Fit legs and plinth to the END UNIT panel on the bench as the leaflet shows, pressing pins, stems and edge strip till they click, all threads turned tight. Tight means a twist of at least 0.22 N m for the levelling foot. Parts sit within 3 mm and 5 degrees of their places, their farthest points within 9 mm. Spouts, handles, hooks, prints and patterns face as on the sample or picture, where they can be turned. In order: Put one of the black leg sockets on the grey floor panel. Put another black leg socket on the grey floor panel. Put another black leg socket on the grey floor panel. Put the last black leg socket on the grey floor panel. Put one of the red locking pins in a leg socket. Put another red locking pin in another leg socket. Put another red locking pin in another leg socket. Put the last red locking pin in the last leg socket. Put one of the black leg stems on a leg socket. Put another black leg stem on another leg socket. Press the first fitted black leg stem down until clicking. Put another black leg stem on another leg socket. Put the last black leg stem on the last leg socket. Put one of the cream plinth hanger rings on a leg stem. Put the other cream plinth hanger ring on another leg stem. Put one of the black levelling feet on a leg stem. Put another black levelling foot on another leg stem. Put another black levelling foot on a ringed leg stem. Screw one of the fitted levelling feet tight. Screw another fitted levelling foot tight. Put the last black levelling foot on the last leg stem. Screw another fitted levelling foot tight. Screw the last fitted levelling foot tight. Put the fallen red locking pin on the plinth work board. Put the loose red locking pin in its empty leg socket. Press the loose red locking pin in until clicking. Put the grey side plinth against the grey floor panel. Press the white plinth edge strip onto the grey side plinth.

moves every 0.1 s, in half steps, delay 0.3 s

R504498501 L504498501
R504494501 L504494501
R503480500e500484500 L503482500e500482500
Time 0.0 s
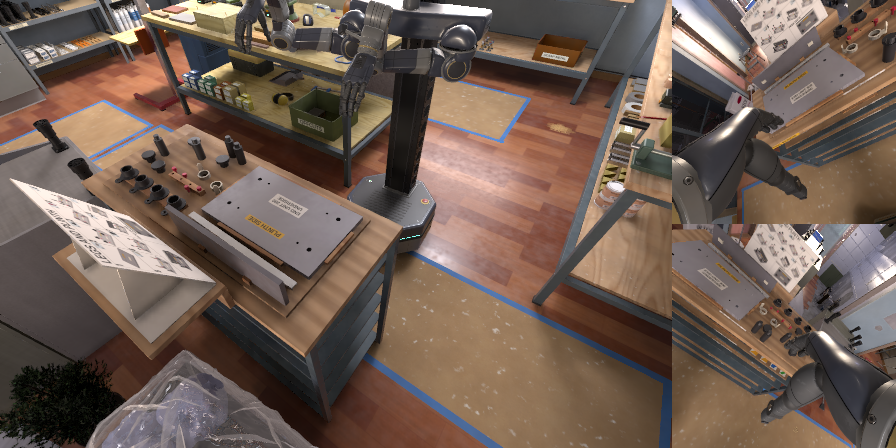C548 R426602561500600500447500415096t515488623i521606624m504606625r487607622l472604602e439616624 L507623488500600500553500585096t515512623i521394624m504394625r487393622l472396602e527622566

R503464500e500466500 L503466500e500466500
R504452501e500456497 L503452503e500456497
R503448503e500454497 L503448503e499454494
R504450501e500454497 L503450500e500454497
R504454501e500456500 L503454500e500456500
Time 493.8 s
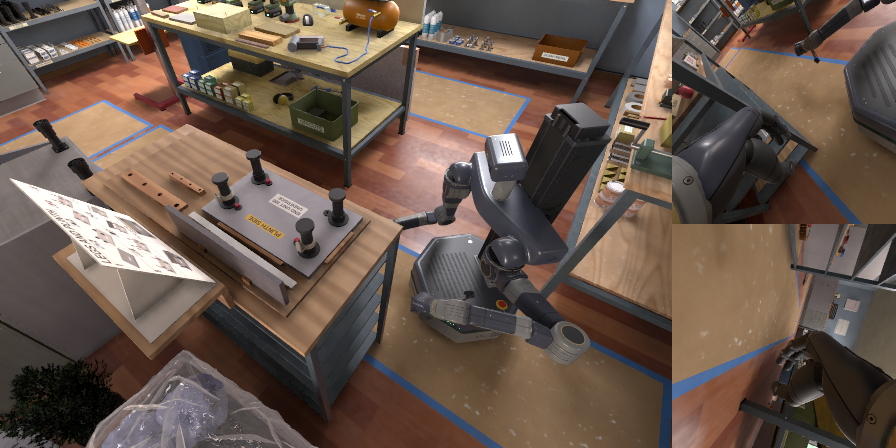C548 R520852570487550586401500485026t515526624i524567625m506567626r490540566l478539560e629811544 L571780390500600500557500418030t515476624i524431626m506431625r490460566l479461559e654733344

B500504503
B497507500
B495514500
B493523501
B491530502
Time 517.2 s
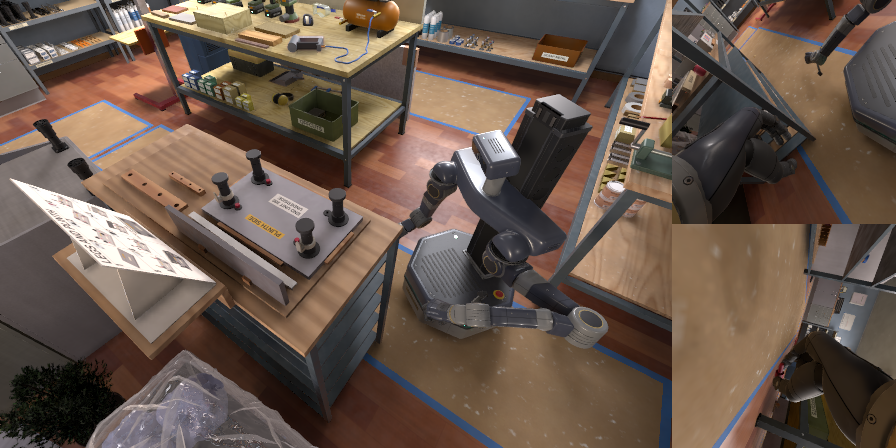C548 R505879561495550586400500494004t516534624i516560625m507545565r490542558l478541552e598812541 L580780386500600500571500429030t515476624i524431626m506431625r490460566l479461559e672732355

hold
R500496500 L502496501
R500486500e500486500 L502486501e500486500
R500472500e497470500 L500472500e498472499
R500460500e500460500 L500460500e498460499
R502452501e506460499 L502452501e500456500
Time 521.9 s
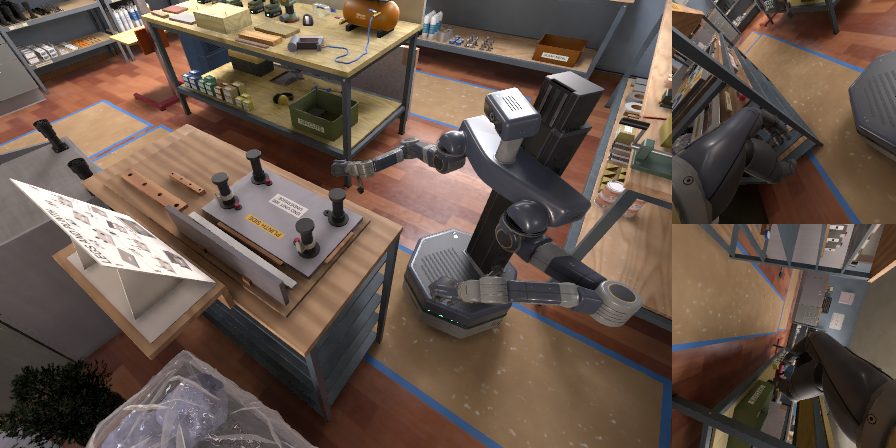C548 R492755574489554584401500487004t516534624i516561625m507545565r490542558l478541552e581735585 L580744386500600500571500429030t515476624i524431626m506431625r490460566l479461559e672696355

R510474482500486500500
R506486492500492500500
hold
hold
hold
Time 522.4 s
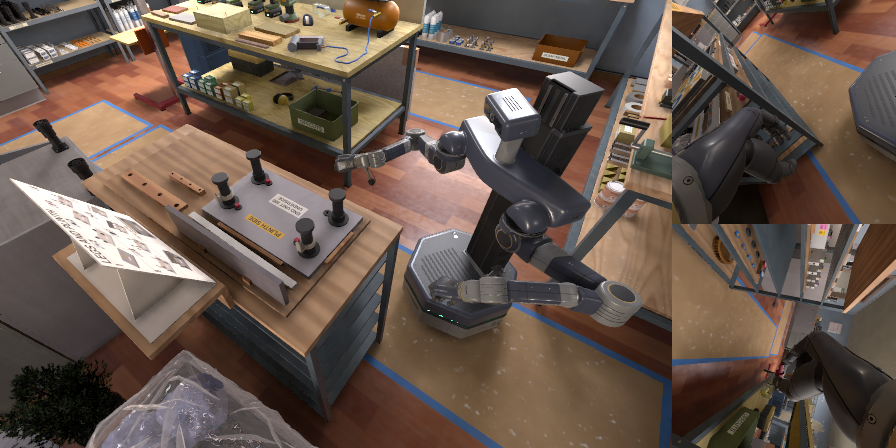C548 R494744566472554579406500466004t516534624i516561625m507545565r490542558l478541552e586726591 L580744386500600500571500429030t515476624i524431626m506431625r490460566l479461559e672696355

R501498498
R501494498 L500494500
R500488500e498490499 L500488500e498488499
R502482501e501482498 L503482500e500480500
R502476501e500476500 L503476500e500474500
R502470501e500470500 L502470501e500470500
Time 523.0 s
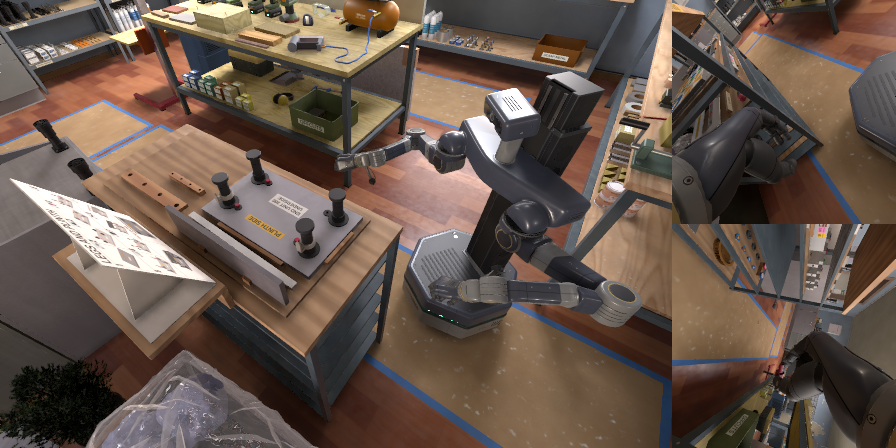C548 R494743566471554579406501465004t516534624i516561625m507545565r490542558l478541552e586726591 L580743386500600500571500429030t515476624i524431626m506431625r490460566l479461559e672696355

R500462500e498462499 L500462500e498464499
R501456498e498458499 L500458500e498458499
R503452500e498456499 L502454501e500456500
R502448501e499454502 L502448501e500454500
R502450501e497454500 L503450500e500456500
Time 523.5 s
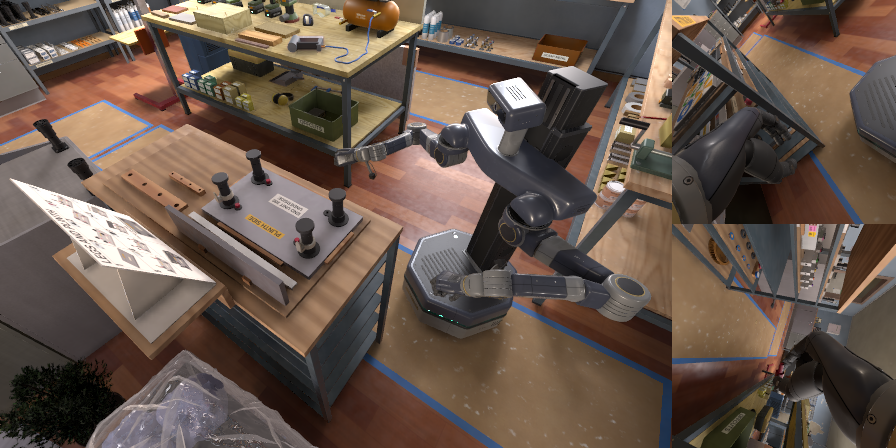C548 R494735566471554579406501465004t516534624i516561625m507545565r490542558l478541552e587718591 L580735386500600500571500429030t515476624i524431626m506431625r490460566l479461559e672688355

R500454500e497458500 L501454498e500458500
R500458500e498460499 L500458500e498460499
R502456501e500458500 L502458501e498458499
R503456500e500456500 L502456501e500458500
R503460500e500460500 L503460500e500460500
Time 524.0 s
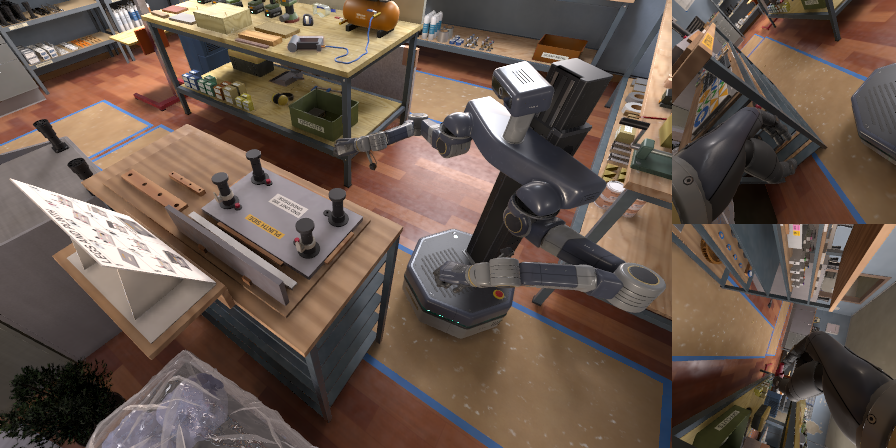C548 R494722566471554579406501465004t516534624i516561625m507545565r490542558l478541552e586706591 L580722386500600500571500429030t515476624i524431626m506431625r490460566l479461559e672676355

R502460501e500462500 L503460500e500460500
R502460501e500462500 L502460501e500462500
R502460501e498462499 L502462501e498462499
R501462498e498462499 L502462501e498462499
R501458498e498458499 L501458498e498458499
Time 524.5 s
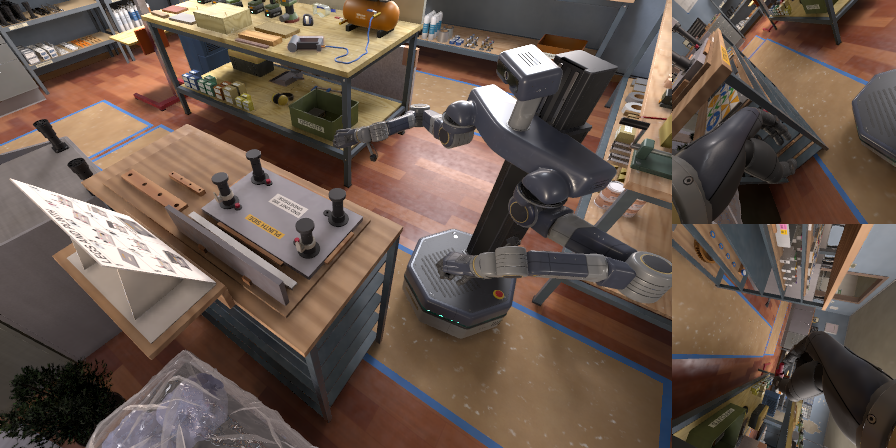C548 R494710567471554579406501465004t516534624i516561625m507545565r490542558l478541552e586694591 L580710386500600500571500429030t515476624i524431626m506431625r490460566l479461559e672665355

R502454501e500456500 L501456498e498456499
R502456501e500456500 L502458501e500456500
R502456501e500458500 L502456501e500458500
R502458501e498458499 L503456500e500458500
R503456500e497456500 L503456500e498458499
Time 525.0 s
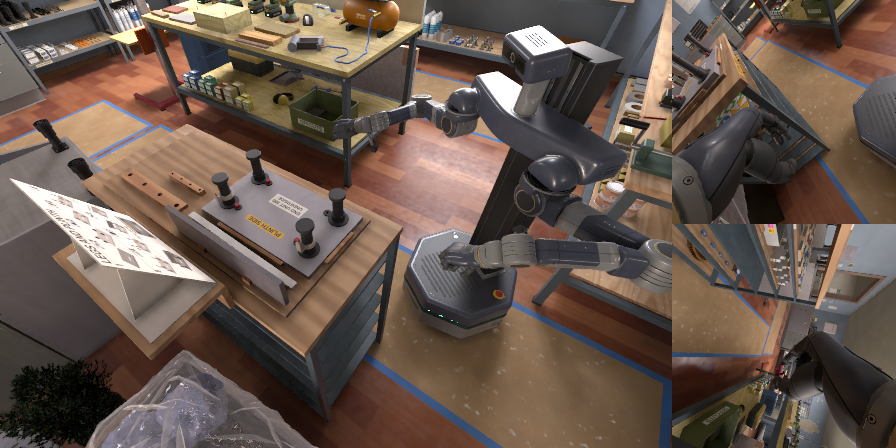C548 R494699567471554579406501465004t516534624i516561625m507545565r490542558l478541552e586683591 L580699386500600500571500429030t515476624i524431626m506431625r490460566l479461559e672653355

R503460500t500507498e498460499 L502462501e498460499
R500458500e498460499 L500460500e498460499
R500456500e498458499 L500456500e498458499
R503454500e498456499 L503452500e500456500
R503456500e500458500 L503456500e500456500
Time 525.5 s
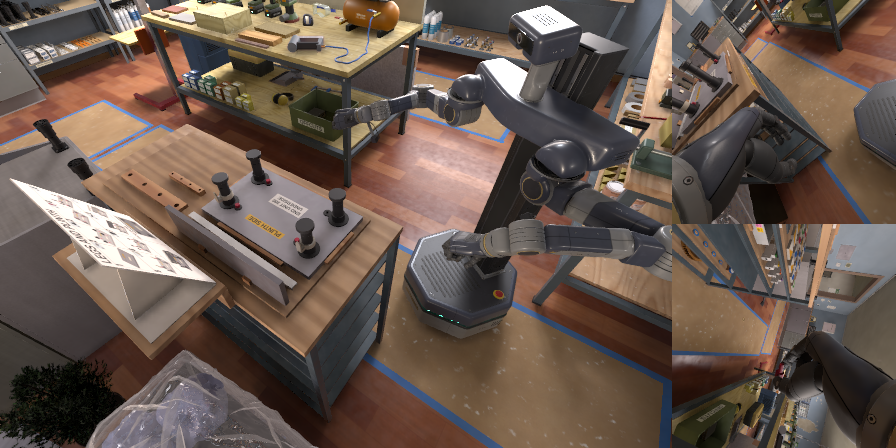C548 R494687566471554579406501465004t516534624i516561625m507545565r490542558l478541552e586671591 L580687386500600500571500429030t515476624i524431626m506431625r490460566l479461559e672642355

R502458501e500458500 L502458501e498458499
R502458501e500456500 L502458501e498458499
R502454501e497454500 L502454501e500456500
R503460500e498462499 L503462500e500460500
R503458500e498462499 L503460500e500460500
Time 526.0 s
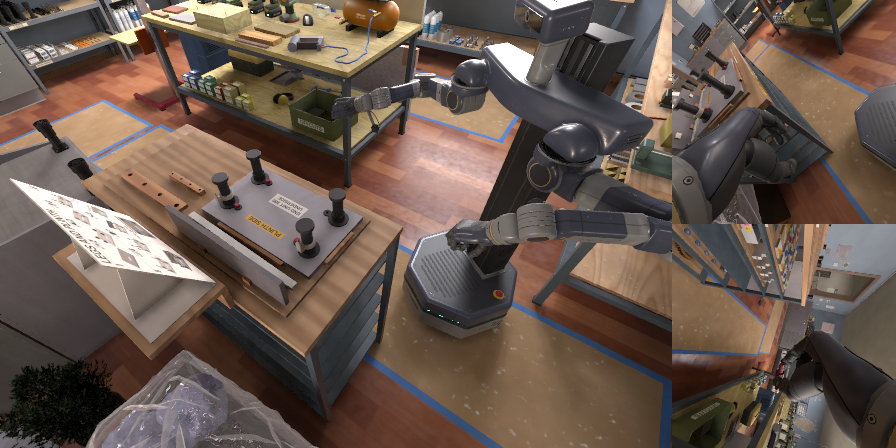C548 R494675566471554579406501465004t515534624i516561625m507545565r490542558l478541552e586660591 L580675386500600500571500429030t515476624i524431626m506431625r490460566l479461559e672630355

R502458501e498460499 L502458501e498460499
R502460501e498460499 L500460500e498460499
R500460500e498460499 L502460501e498460499
R501456498e498458499 L503458500e500458500
R503454500e500456500 L503454500e500456500
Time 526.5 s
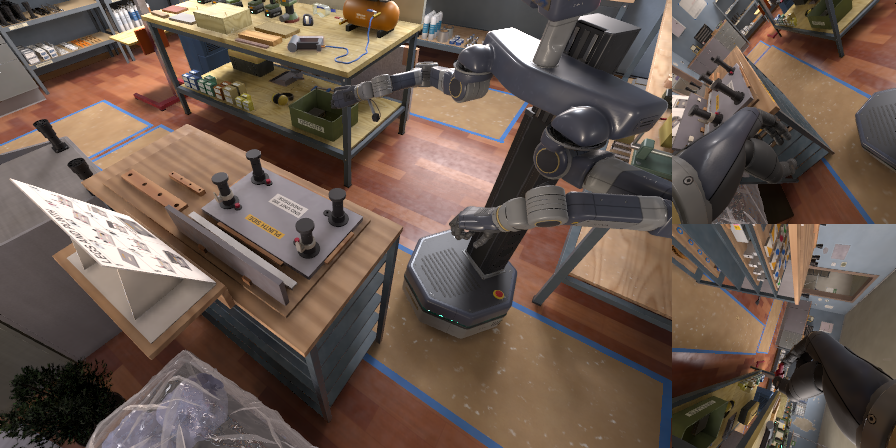C548 R494664567471554579406501465004t515534624i516561625m507545565r490542558l478541552e586648591 L580664386500600500571500429030t515476624i524431626m506431625r490460566l479461559e672618355

R503456500e500456500 L503456500e498456499
R502456501e500456500 L503456500e498456499
R502460501e500458500 L502460501e498458499
R502466501e501462498 L502466501e498460499
R503472500e501468498 L502472501e498466499
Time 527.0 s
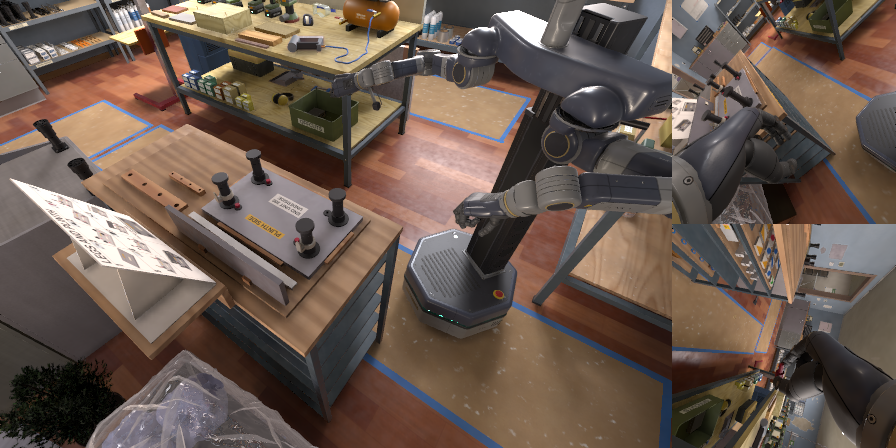C548 R494652566471554579406501465004t515534624i516561625m507545565r490542558l478541552e586636591 L580652386500600500571500429030t515476624i524431626m506431625r490460566l479461559e672607355

R503478500e500476500 L501478498e498476499
R502484501e500486500 L503486500e500486503
R502490501e497490500 L502492501
hold
hold
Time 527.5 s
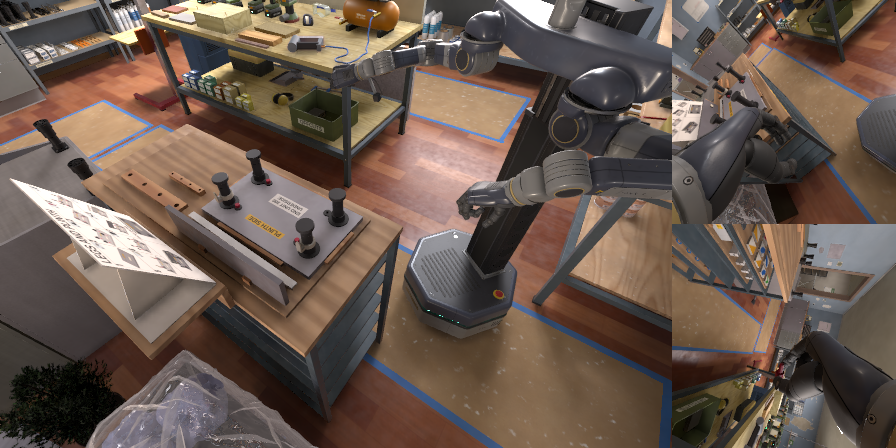C548 R494645566471555579406501465004t515534624i516561625m507545565r490542558l478541552e587627591 L580645386500600500571500429030t515476624i524431626m506431625r490460566l479461559e672597355

hold
B501499501
B503494505
B507488510
B511481516
B515475521
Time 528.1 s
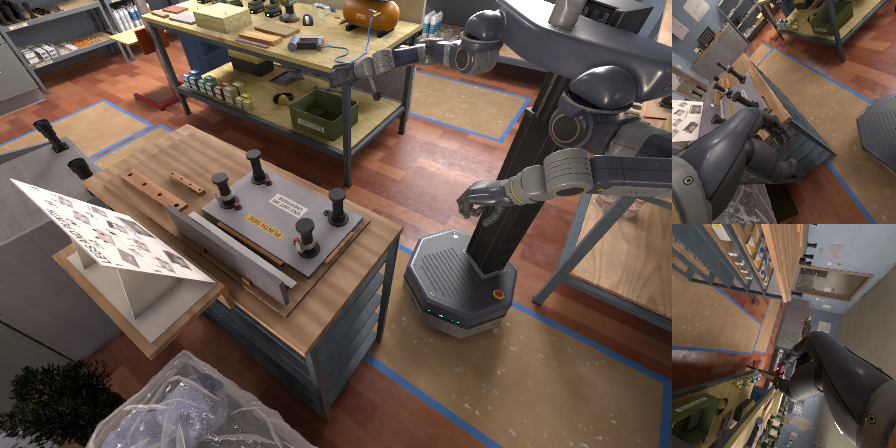C548 R494644566471554579406501465004t515534624i516561625m507545565r490542558l478541552e586626591 L580644386500600500571500429030t515476624i524431626m506431625r490460566l479461559e672596355

B518469526
B522464531
B525459535
B527455539
B530451542
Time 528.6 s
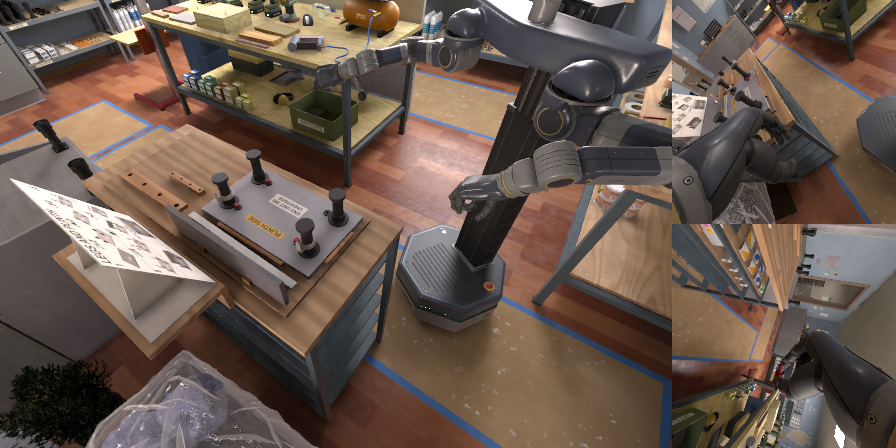C548 R476644564465554576409501458004t515534624i516561625m507545565r490542558l478541552e569626595 L575644392500600500576500435030t515476624i524431626m506431625r490460566l479461559e670596366

B532448545
B534445548
B536443550
B537441551
B537441552
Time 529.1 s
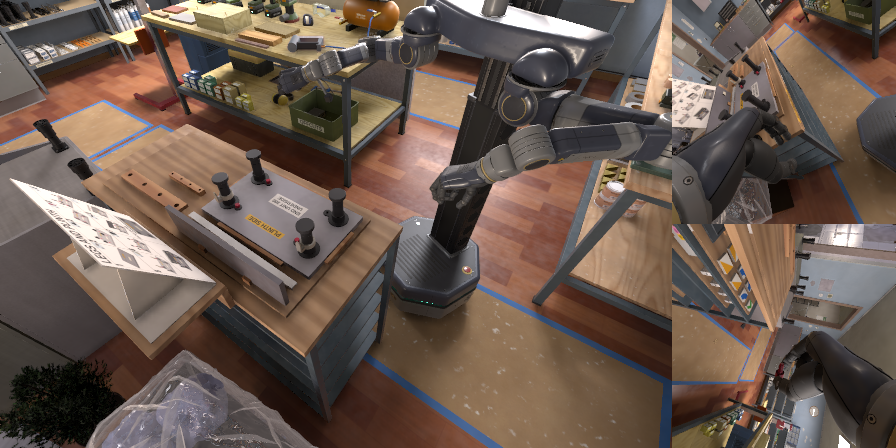C548 R439644556453554570417501444004t515534624i516561625m507545565r490542558l478541552e528626601 L566644402500600500585500448030t515476624i524431626m506431625r490460566l479461559e663596390

B537441552
B537441551
B537441550
B536443549
B534446547
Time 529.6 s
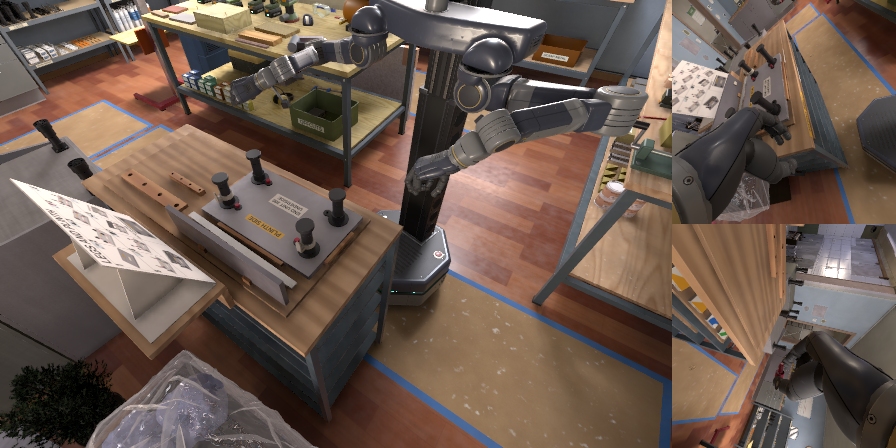C548 R397644538441554559430501429004t515534624i516561625m507545565r490542558l478541552e476626600 L551644411500600500594500466030t515476624i524431626m506431625r490460566l479461559e650596419

B531449545
B529453542
R507496501499500502500 B526457538
B523461533
Rt501508498i500494499 B520466529
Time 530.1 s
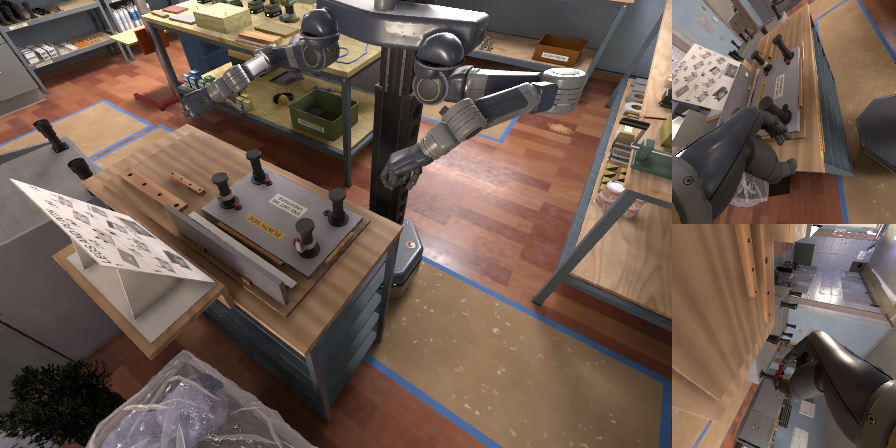C548 R361644514431555547444501417004t515534624i516561625m507545565r490542558l478541552e427626589 L536644418500600500599500484030t515476624i524431626m506431625r490460566l479461559e632596444

B517472524
B514477519
B510483514
B506490509
hold
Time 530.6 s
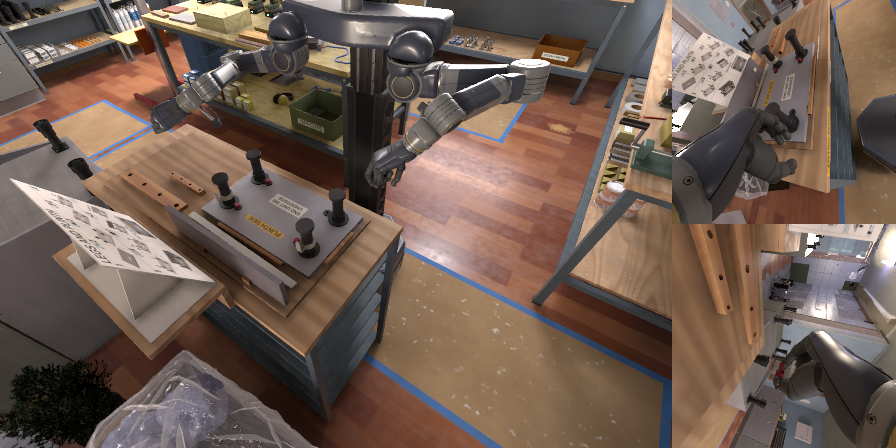C548 R342644496426555539454500411003t516535624i515562626m507545565r490542558l478541552e397626577 L526644420500600500600500495030t515476624i524431626m506431625r490460566l479461559e617596458

Rt501506498i501492498
R504496501
hold
hold
hold
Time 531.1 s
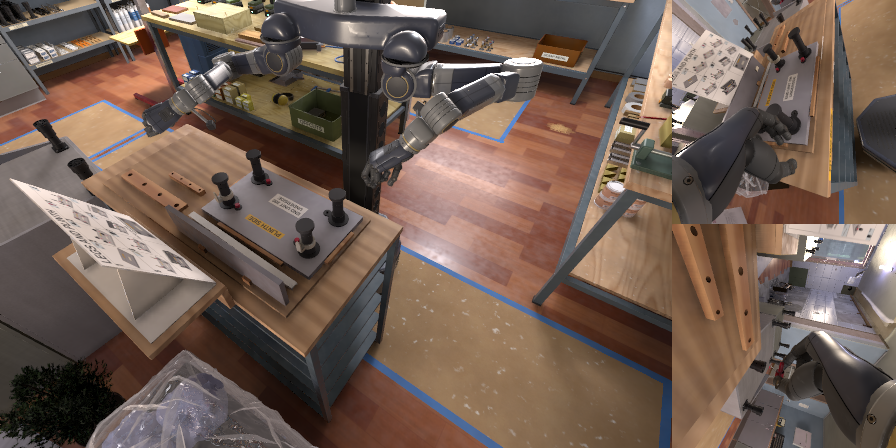C548 R339644492425554537456500410003t516535624i515561626m507545565r490542558l478541552e390626574 L525644420500600500600500497030t515476624i524431626m506431625r490460566l479461559e614596461

hold
L503498503
hold
hold
R499502502500504500500
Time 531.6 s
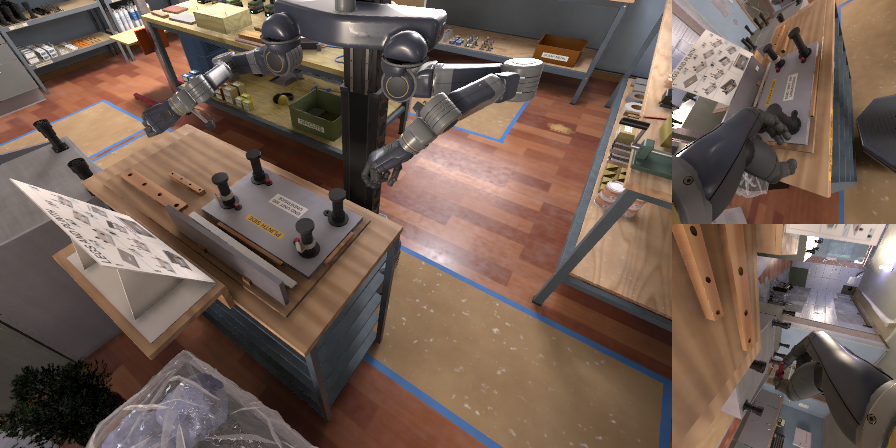C548 R339644492425554537456500410003t516535624i515561626m507545565r490542558l478541552e390626574 L525644420500600500600500497030t515476624i524431626m506431625r490460566l479461559e614596461

R496504502500510500500
R493508499498518499500
R490514499497526500500
R486516501497532500500
R484518500497534497500
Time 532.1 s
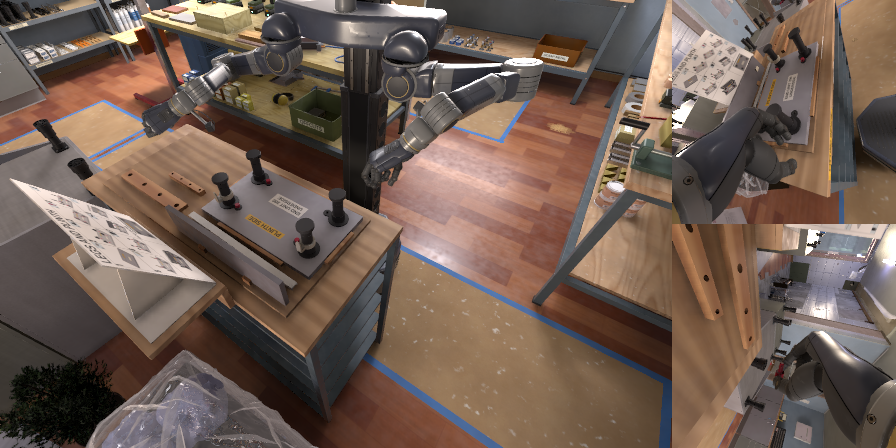C548 R338645492427555541451500413003t516535624i515561626m507545565r490542558l478541552e389626572 L525644420500600500600500497030t515476624i524431626m506431625r490460566l479461559e614596461

R484518500497536497500
R483518502497536500500
R483518502497536500500e485500446
R483518502498536499500
R483518502498536499500
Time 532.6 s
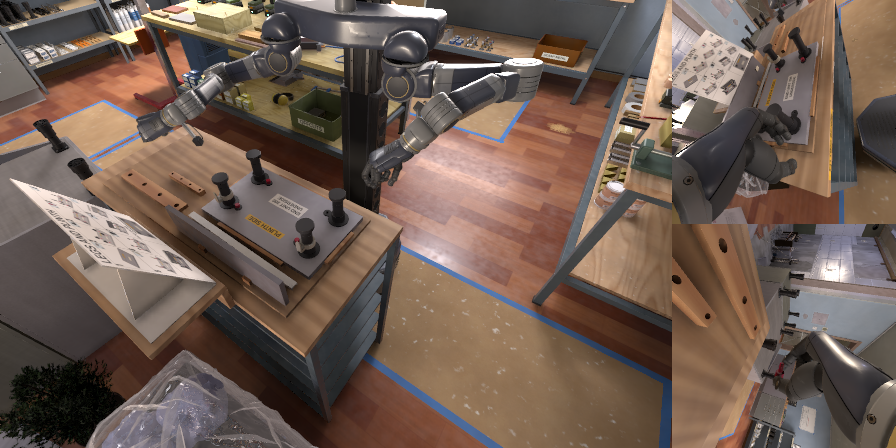C548 R335650493444557560426499432003t516535624i515561626m507545565r490542558l478541552e384630559 L525644420500600500600500497030t515476624i524431626m506431625r490460566l479461559e614596461

R483518502496536499500
R483518502496534499500
R483518502497534500500
R482518503498536499500
R482518503497536497500
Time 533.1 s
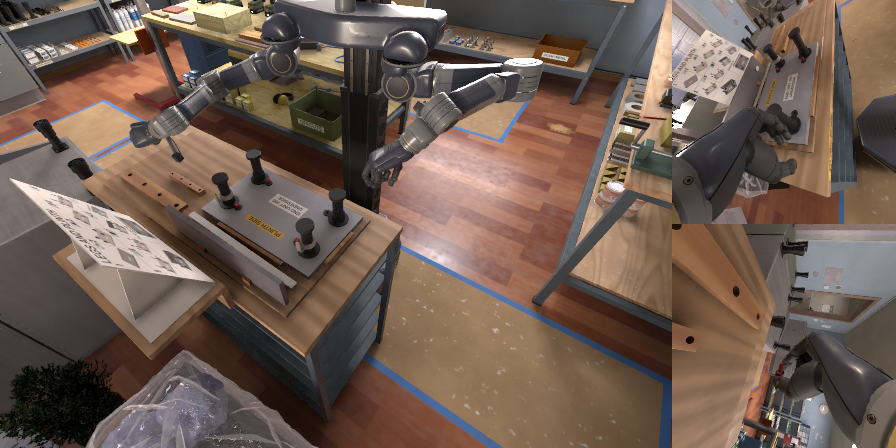C548 R330655493468560574408498462003t516535624i515561626m507545565r490542558l478541552e382631544 L525644420500600500600500497030t515476624i524431626m506431625r490460566l479461559e614596461

R485518503496534499500
R485518503497534500500
R487516503497534500500t499506498
R490514502497530500500
R492518504498520499500
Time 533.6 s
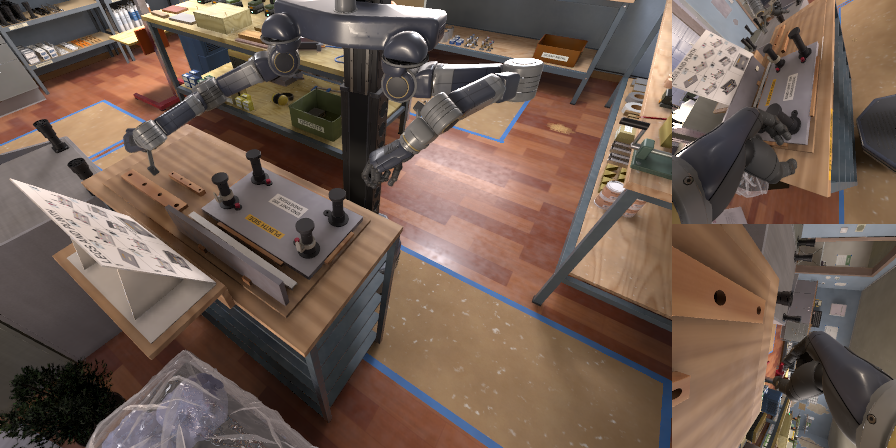C548 R326661494495562578400499495003t516535624i515561626m507545565r490542558l478541552e382631530 L525644420500600500600500497030t515476624i524431626m506431625r490460566l479461559e614596461

R492522504498510499500
R493534505499504502500
R497544503t502507498
R500540503
R500532500500500500500e505504491
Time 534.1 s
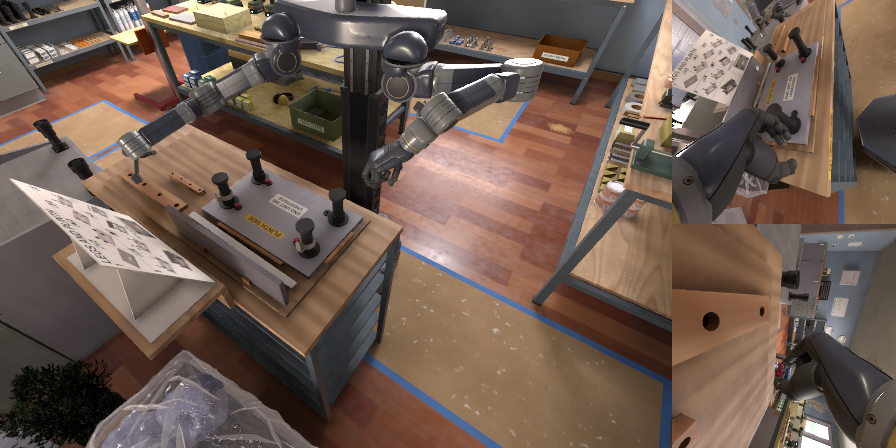C548 R324667494512563577401500516004t514534624i515561626m507545565r490542558l478541552e383630519 L525644420500600500600500497030t515476624i524431626m506431625r490460566l479461559e614596461

R502522501
R500514503
R500508503
R502504501
R502502501
